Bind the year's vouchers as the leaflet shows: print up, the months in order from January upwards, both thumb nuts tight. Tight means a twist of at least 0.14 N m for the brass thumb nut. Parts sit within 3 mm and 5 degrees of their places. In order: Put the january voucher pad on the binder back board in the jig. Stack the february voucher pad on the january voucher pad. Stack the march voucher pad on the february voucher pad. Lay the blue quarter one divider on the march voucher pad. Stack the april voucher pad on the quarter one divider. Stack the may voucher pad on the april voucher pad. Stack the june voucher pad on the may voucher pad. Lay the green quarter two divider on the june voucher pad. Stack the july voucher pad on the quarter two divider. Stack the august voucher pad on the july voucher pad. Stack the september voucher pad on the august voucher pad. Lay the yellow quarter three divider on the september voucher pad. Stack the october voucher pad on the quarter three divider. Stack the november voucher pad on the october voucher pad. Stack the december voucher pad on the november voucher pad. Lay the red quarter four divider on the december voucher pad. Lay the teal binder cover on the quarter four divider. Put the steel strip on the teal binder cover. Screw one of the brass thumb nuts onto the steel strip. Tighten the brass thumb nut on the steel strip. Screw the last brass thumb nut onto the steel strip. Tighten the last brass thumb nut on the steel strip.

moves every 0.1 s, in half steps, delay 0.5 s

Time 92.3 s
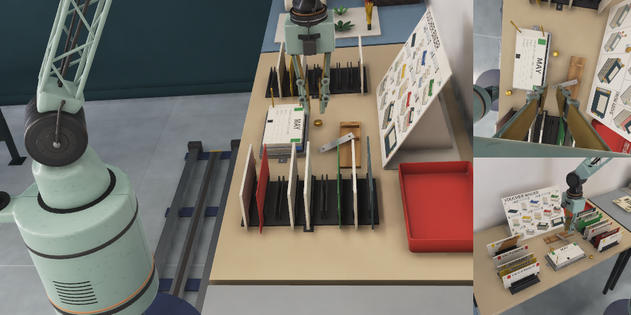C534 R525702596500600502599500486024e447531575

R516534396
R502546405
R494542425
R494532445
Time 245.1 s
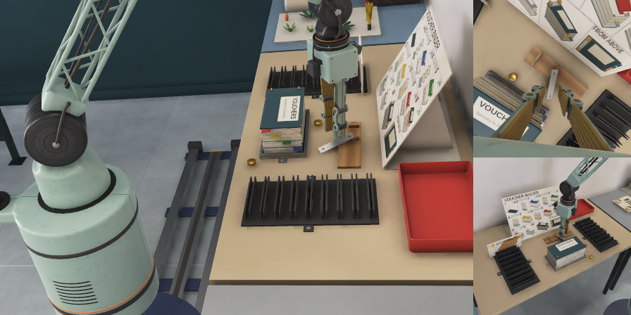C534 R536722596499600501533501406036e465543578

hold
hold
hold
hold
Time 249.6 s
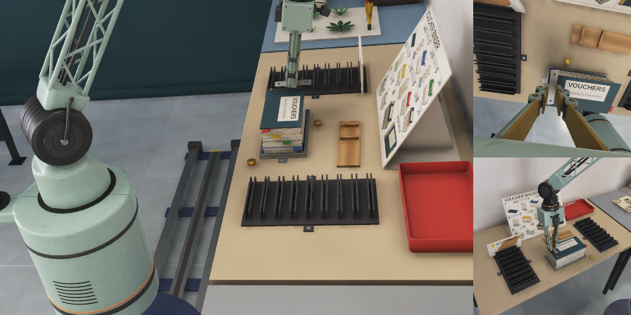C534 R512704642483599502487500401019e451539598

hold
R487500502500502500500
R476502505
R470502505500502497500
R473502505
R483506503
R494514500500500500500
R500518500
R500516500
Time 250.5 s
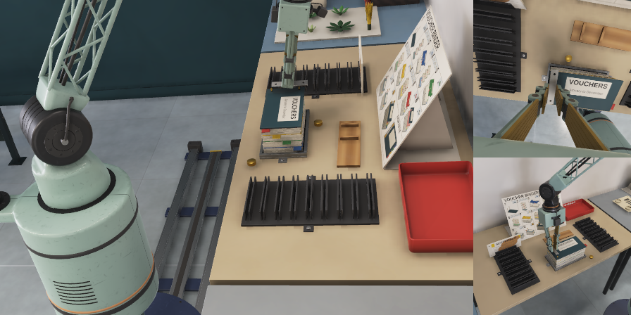C534 R509704642484599502486500401019e450538599

hold
R500502500
hold
R500500500
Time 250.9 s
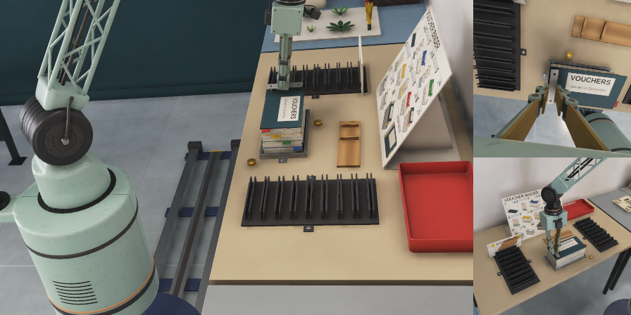C534 R506706643485599502485500401019e447537599

R500500500500500500519
hold
hold
hold
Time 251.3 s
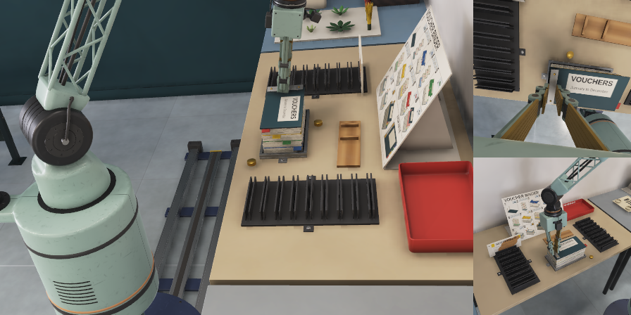C534 R506707643485599502485500401019e449538600

hold
hold
R500480500500500500504
R501460499500498500500
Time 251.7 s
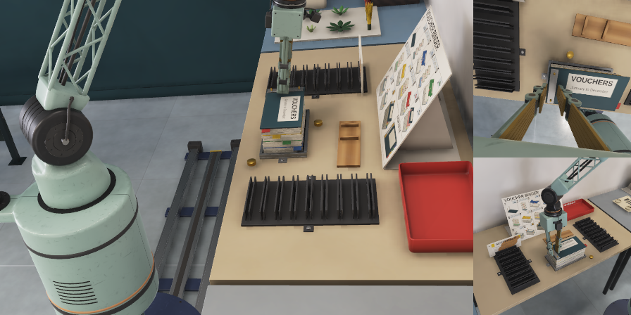C534 R506707643485599502485500401036e449538600

R503458497500486500500
R507476496500470500500
R514492494499450499500
R517498488500434497500
R518502487501424496500
R519500485501420496500
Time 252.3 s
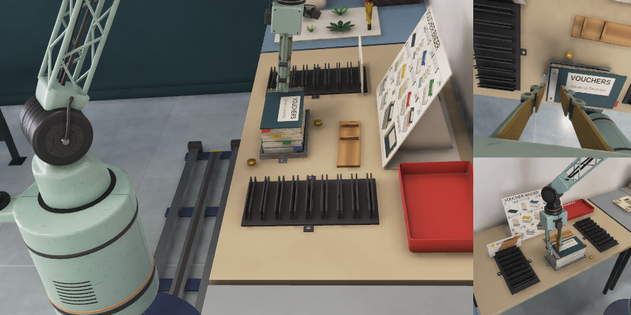C534 R506703642485599502486500401042e446536599

R519498485500420494500
R521500487501420496500
R518500487501420496500
R519500485501420496500
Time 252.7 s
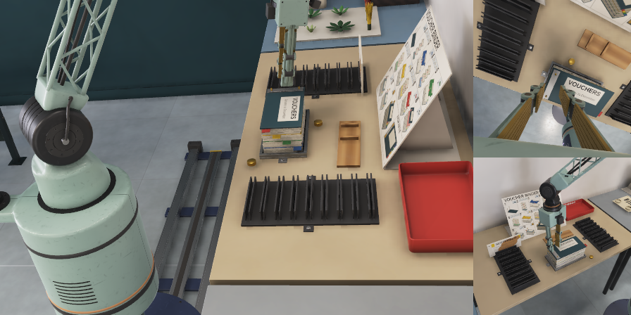C534 R508700641486599498518500402042e446536599

R518500487504420496500
R519500485503420497500
R519500485503420497500
R520500488504420498500
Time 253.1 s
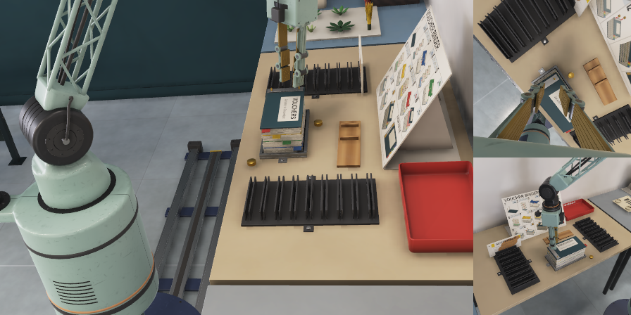C534 R512700638491599493569501427042e445536599

R519500485504420498500
R519500485503422500500
R518500487503424500500
R518500490504428501500
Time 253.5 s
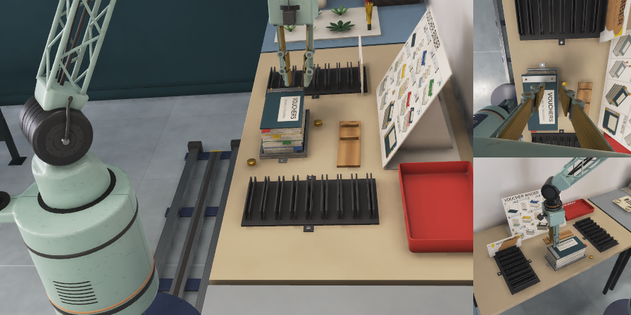C534 R516700635498600492597501477042e444535598

R511500491503448500500
hold
R500500500500496500500
hold
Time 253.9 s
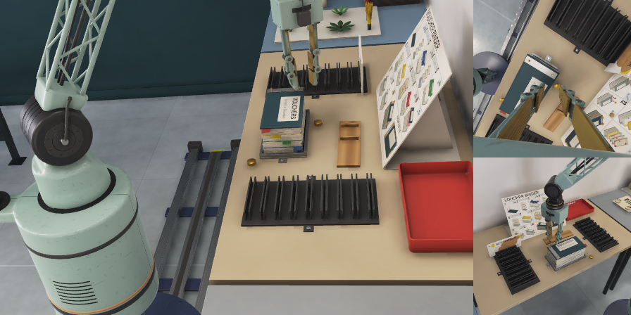C534 R520700632501600495594500534042e444534595

hold
R507498496500470500500
R515500490501442501500
R519500485503426503500
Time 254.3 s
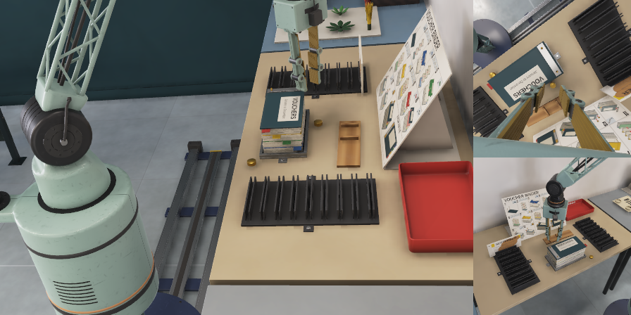C534 R523700631502600498576500566042e445534593

R518504487503426503500
R514524488503438503500
R510552493500456503500
R507580496499476501500
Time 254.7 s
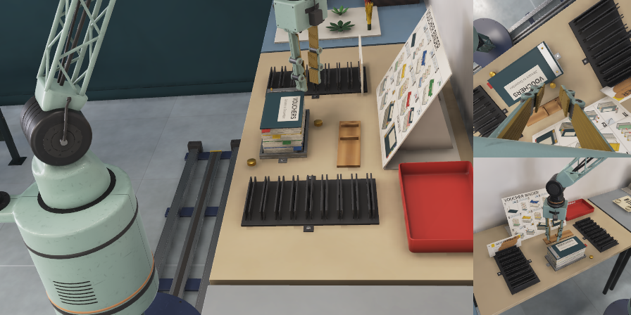C534 R523700631502600498571500570042e445534593

R501594499
R499588499
R500568500
R500536500
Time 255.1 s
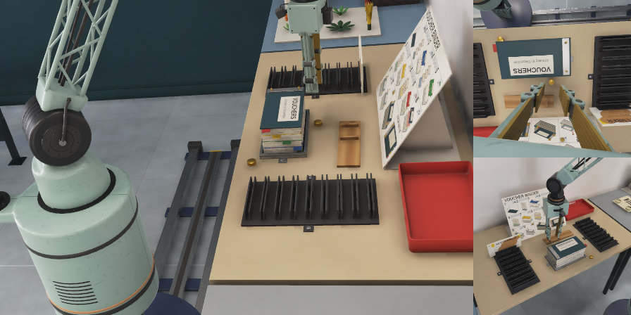C534 R527702628500600500528500596042e449536591

R500514500501500499500
hold
R500498500
hold
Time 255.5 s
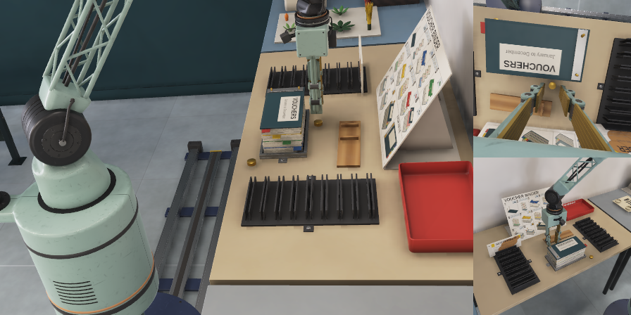C534 R528720627499600499517501598042e460544596

hold
hold
hold
hold
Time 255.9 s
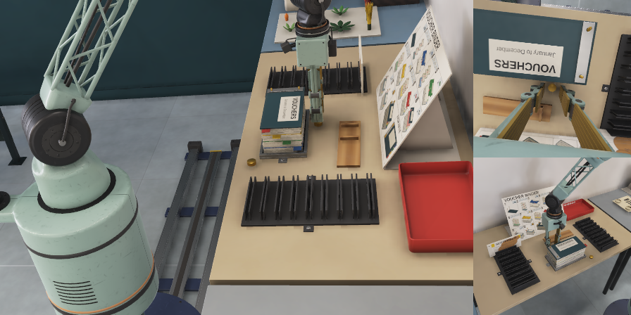C534 R528724627499600500517500598042e462546597

R500516500
R500530500
R500538500
R500528500
R500516500
hold
R500500500
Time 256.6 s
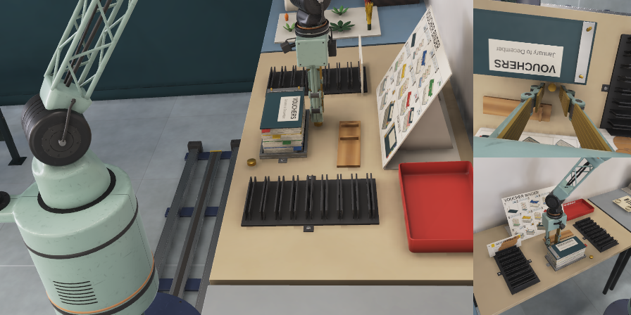C534 R527725627500600500517500598042e463547597

hold
R500500500500500500460
R500500500500500500460
R500500500500500500460
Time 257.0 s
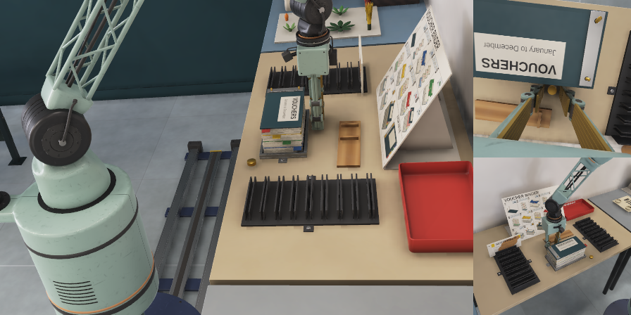C534 R528731627499600500517500598042e466550599

hold
R500500500500500500470
hold
R500496500
R500476500
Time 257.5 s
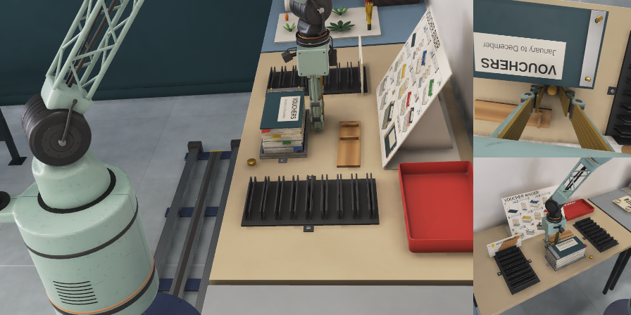C534 R528731627500600500517500598041e466550599

R500450500
R500416500
R500392500500500500500
R497386503
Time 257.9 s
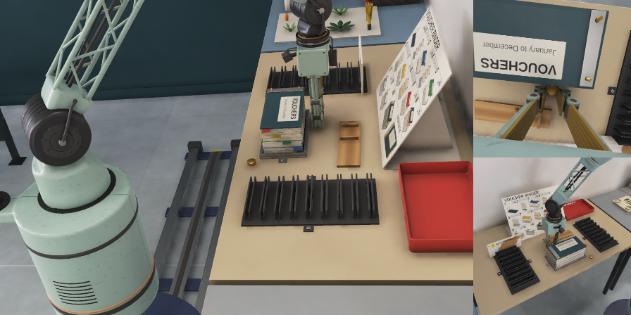C534 R528731627500600500517500598024e466550599

R494400506499496501500
R478436518499486501500
R463468531499476501500
R450498541499470501500
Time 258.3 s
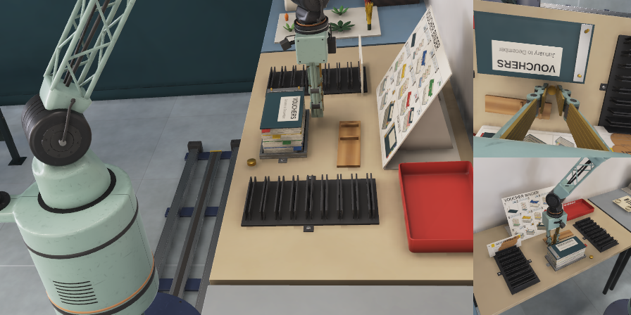C534 R528719627500600500517500598024e461545596

R447510544500468503500
R456514535501472501500
R468510525501478501500
R476506519503482503500
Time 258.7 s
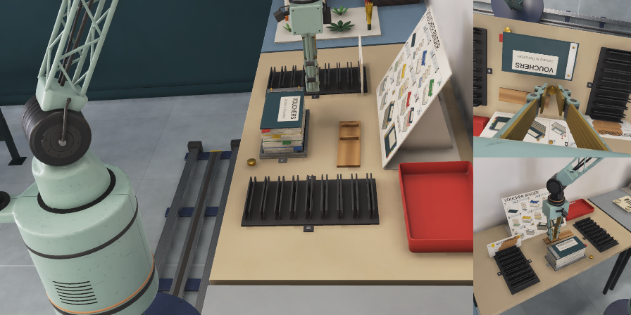C534 R525701629501600500511500599024e448535592

R481504515502484504500
R488502510501490501500
hold
hold
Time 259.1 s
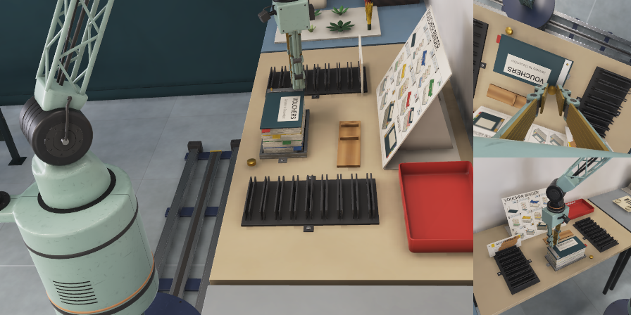C534 R515703637501600499490501600024e443534596

hold
hold
hold
hold
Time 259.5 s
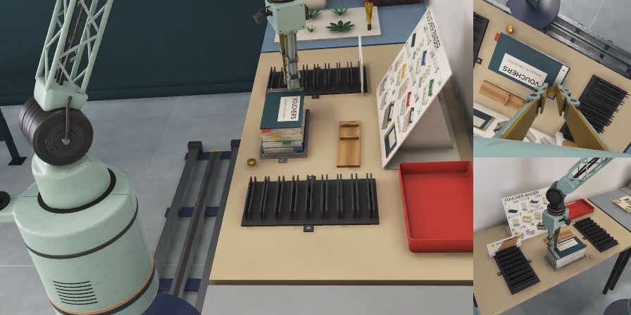C534 R512703640500600500481500598024e442534598

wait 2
R518500504
R536500506
R530506506
R511512503
R500512500
R500510500500506497500
